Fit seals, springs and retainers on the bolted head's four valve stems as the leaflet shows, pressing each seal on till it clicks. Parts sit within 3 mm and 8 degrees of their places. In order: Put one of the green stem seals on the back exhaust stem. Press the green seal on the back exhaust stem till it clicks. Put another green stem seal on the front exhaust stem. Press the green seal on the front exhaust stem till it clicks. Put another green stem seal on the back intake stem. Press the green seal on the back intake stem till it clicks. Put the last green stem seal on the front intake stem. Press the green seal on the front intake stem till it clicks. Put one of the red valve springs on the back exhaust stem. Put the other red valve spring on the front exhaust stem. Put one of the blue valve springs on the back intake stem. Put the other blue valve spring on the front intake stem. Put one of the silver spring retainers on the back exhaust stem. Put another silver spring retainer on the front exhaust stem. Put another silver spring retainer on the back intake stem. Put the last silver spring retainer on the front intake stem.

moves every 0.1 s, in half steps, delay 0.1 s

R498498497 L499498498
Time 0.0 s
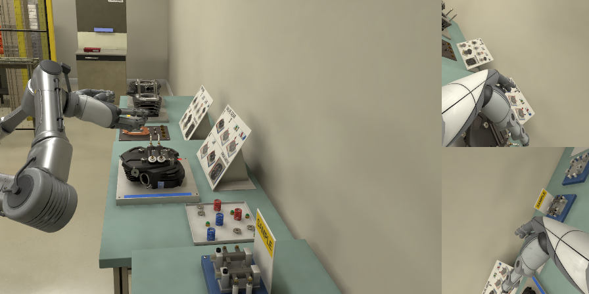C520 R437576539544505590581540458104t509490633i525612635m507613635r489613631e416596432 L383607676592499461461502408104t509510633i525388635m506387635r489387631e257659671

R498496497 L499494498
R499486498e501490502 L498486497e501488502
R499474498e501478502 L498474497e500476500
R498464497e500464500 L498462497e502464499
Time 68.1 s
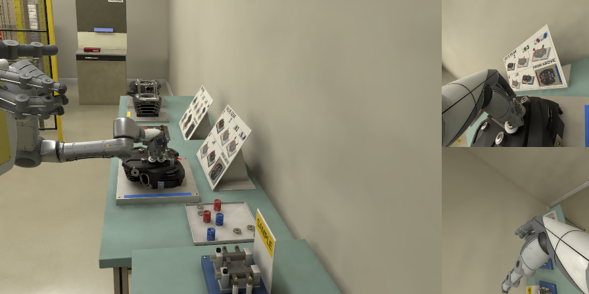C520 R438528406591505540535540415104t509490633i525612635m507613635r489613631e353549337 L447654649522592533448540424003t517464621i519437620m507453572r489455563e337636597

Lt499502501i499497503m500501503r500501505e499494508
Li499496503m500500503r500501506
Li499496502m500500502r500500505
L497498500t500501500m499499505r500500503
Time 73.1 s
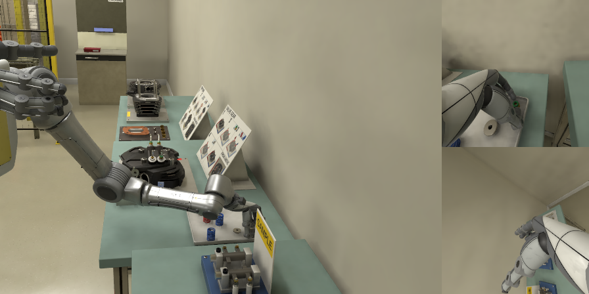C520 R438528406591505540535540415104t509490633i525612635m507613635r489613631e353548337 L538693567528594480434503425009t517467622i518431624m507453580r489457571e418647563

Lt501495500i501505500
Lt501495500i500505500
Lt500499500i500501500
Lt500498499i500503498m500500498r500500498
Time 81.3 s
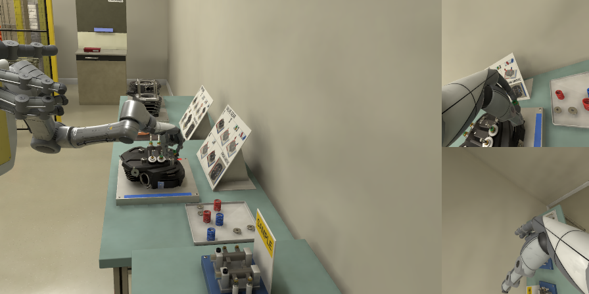C520 R438528406591505540535540416104t509490633i525612635m507613635r489613631e353549337 L460641620521596516427526436003t518462623i518434624m507453575r489456567e348628610

L417502576513492501500e412474484
L425516573510494500500e421482475
L446528558507496500500e444492476
L467534543
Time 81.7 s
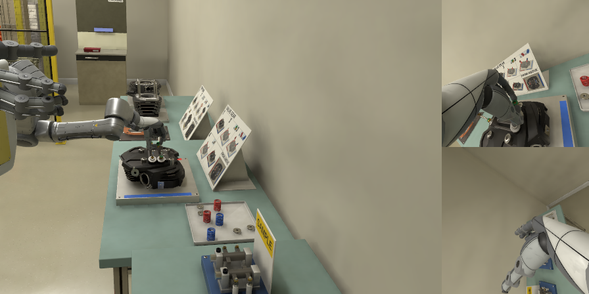C520 R438528406591505540535540416104t509490633i525612635m507613635r489613631e353549337 L443641636519595525431531435003t518462623i519435624m507453575r489455566e330622608

L486528525
L495518513
L496510505
hold
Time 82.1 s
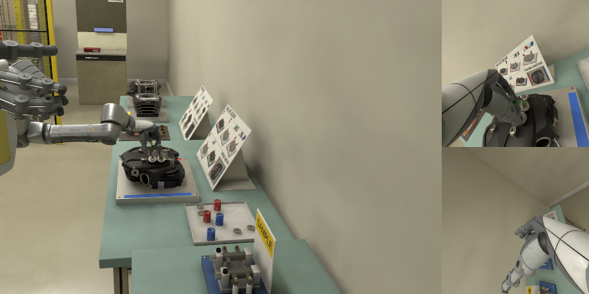C520 R438528406591505540535540415104t509490633i525612635m507613635r489613631e353549337 L439647642519594527431532435003t518462623i519435624m507453575r489455566e325622605

L497498500
Lt499497499
Lt499497499
Lt499497499
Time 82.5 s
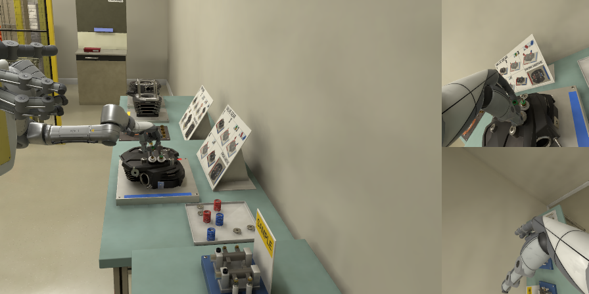C520 R438528406591505540535540415104t509490633i525612635m507613635r489613631e353549337 L439648643519594527431532435003t518462623i519435624m507453575r489455566e325623604

Lt499497499
Lt499497499
Lt499497499
Lt499496499
Lt499496499
Lt499497499
Lt499497499
Lt499497499
L496502501500498500500t499497499
L494504502t499497499
L495510506t499497499
L496514508t499496499
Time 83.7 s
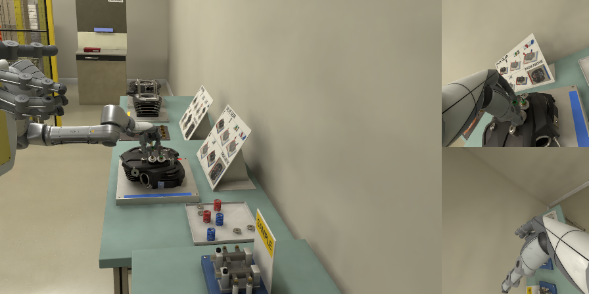C520 R438528406591505540535540415104t509490633i525612635m507613635r489613631e353549337 L439648643519594527432532434003t518462623i519435624m507453575r489455566e325623604

L497514510t499496499
L496512508t499497499
L496508505t499497499
L497504502t499497499
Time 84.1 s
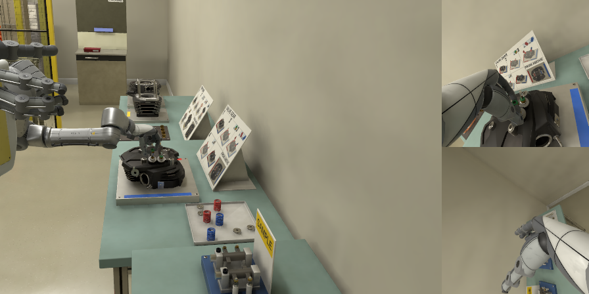C520 R438528406591505540535540415104t509490633i525612635m507613635r489613631e353549337 L438651645518594527432532434003t518462623i519435624m507453575r489455566e325624603

Lt499496499
Lt499496499
Lt499497499
Lt499497499
L498500501t500495499i501505498
L496508505t500490497i502510496m500500499
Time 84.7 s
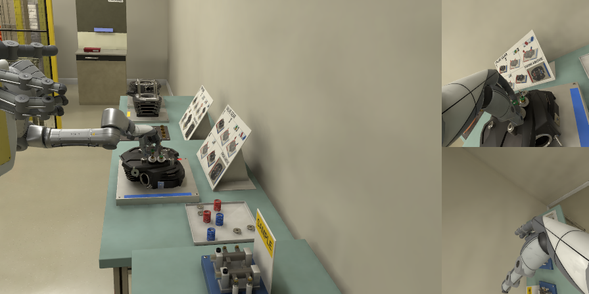C520 R438528406591505540535540415104t509490633i525612635m507613635r489613631e353549337 L438652645519594527432532434003t518462623i519435624m507453575r489455566e325624603

L495518511t500485494i502515493m500500498r500500498
L495522513t501484493i503516492m500500497r500499497
L496522512t501484493m500500497
L495520511t501484493m500500497r500499497
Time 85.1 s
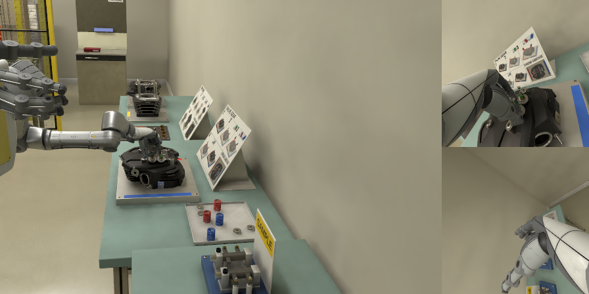C520 R438528406591505540535540415104t509490633i525612635m507613635r489613631e353549337 L438655647518594527432532434000t518461623i520436623m507453572r489455563e325625602

L496516508t500484494m500500497
L498512504t501484494m500499498r500499498
L500506503t500488496i499512494
Lt500496498i499504498m500500501r500500501
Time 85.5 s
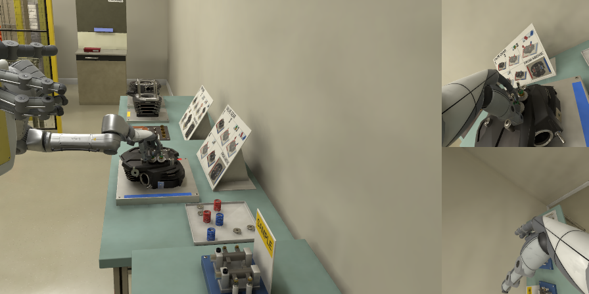C520 R438528406591505540535540416104t509490633i525612635m507613635r489613631e353549337 L437658649519594527432532434000t518461622i522436624m507452569r489454561e325627600

Lt500501500i501500500
Li502499500
Lt500501500i501499500
Lt500501500i500499500
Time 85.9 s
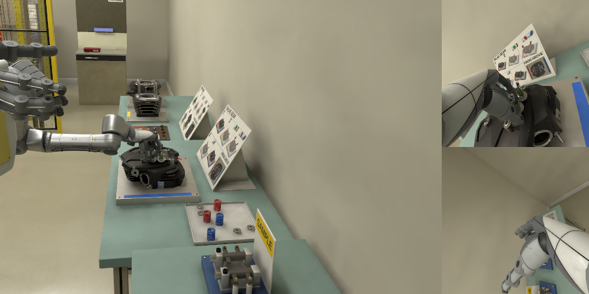C520 R438528405591505540535540416104t509490633i525612635m507613635r489613631e353549337 L438659649519594527432532434002t518462622i522435624m507452570r489454562e325627600

Lt499503500i500497500
Lt499504500i500496500
Li500497500
Li498500500m500501505r500502504
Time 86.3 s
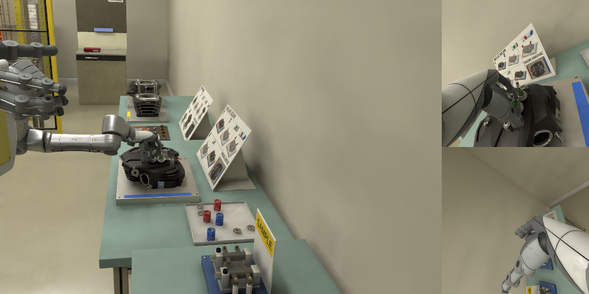C520 R438528406591505540535540415104t509490633i525612635m507613635r489613631e353549337 L438659649519594527432532434007t517465622i522432623m507452570r489454562e325627600

Lm500500507r500501506
L499494498i498501500m500500507r500501506
L499488496t500498500i497501500m500500506r500501506
L501486494t501495500i499504500
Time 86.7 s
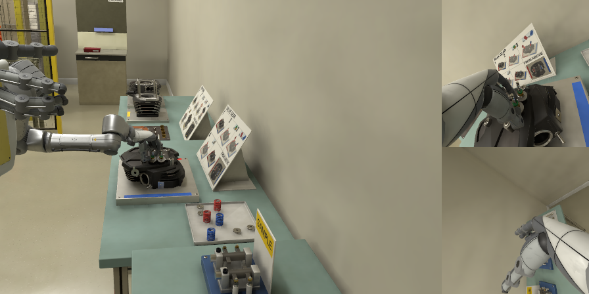C520 R438528406591505540535540415104t509490633i525612635m507613635r489613631e353549337 L438658649519594527432532434008t517466622i520432623m507453577r489455568e325627600

L501488494
L498492497t500498499i500502499
L497494500t501493497i501507497m500500498r500500498
L498498501t500499500i499500500m499500500r499500500e500494503
